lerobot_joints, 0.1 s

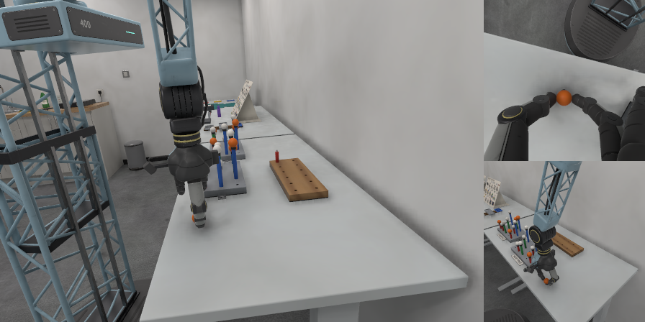R joints 38 72 14 127 -144 23 -2, 416 -143 33, 0 1 -100, -41 91 1, 27, tips 0 -26 176, 30 124 157, 0 24 178, -30 124 157. Torso joints 844. Camera 635 -721 364, -16 93 -32, 99 14 -8
{"j1.pos": 37.9, "j2.pos": 72.0, "j3.pos": 14.0, "j4.pos": 127.5, "j5.pos": -143.8, "j6.pos": 22.6, "j7.pos": -1.5, "grip.pos": 18, "thumb_x.pos": 0.0, "thumb_y.pos": -26.5, "thumb_z.pos": 176.0, "index_x.pos": 30.3, "index_y.pos": 124.4, "index_z.pos": 157.3, "middle_x.pos": 0.0, "middle_y.pos": 23.7, "middle_z.pos": 178.4, "ring_x.pos": -30.3, "ring_y.pos": 124.4, "ring_z.pos": 157.3, "t1.pos": 844.0}

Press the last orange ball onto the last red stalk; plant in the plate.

{"j1.pos": 37.9, "j2.pos": 71.9, "j3.pos": 14.0, "j4.pos": 127.6, "j5.pos": -143.7, "j6.pos": 22.5, "j7.pos": -1.5, "grip.pos": 6, "thumb_x.pos": 0.0, "thumb_y.pos": -22.7, "thumb_z.pos": 176.0, "index_x.pos": 30.3, "index_y.pos": 124.7, "index_z.pos": 157.2, "middle_x.pos": 0.0, "middle_y.pos": 19.2, "middle_z.pos": 178.4, "ring_x.pos": -30.3, "ring_y.pos": 124.7, "ring_z.pos": 157.2, "t1.pos": 844.0}
